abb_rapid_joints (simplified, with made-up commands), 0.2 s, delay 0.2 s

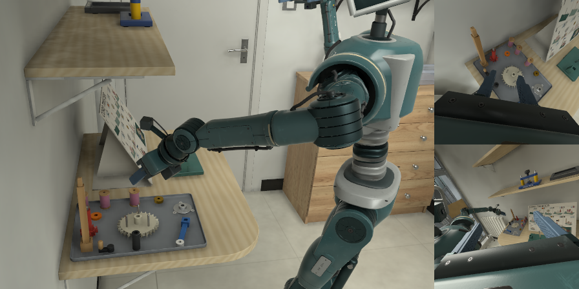R joints 47 48 21 110 -55 88 -7, 356 -270 572, 27 96 -7, 95 -28 -13, 110. L joints 53 105 -72 107 -80 26 -10, 436 518 219, 70 -9 -71, -14 -99 -1, 45. Torso joints 499. Base. Camera -117 1231 729, 40 -81 -43, -88 -47 4
T_ROB_R: MoveAbsJ [46.7,48.3,20.6,110.0,-54.7,87.9,-6.6], v10, fine, tool0;
T_ROB_R: g_MoveTo 110.0;
T_ROB_L: MoveAbsJ [53.5,104.6,-71.8,107.1,-79.9,26.5,-9.9], v10, fine, tool0;
T_ROB_L: g_MoveTo 44.7;
Set_torso [498.8];
Set_base [0.0,0.0,0.0];

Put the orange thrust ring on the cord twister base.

T_ROB_R: MoveAbsJ [46.8,48.4,20.7,110.4,-54.6,87.7,-6.3], v150, fine, tool0;
T_ROB_L: MoveAbsJ [53.6,105.0,-72.1,107.2,-79.4,26.1,-10.4], v300, fine, tool0;
Set_base [55.4,-18.3,-6.1];
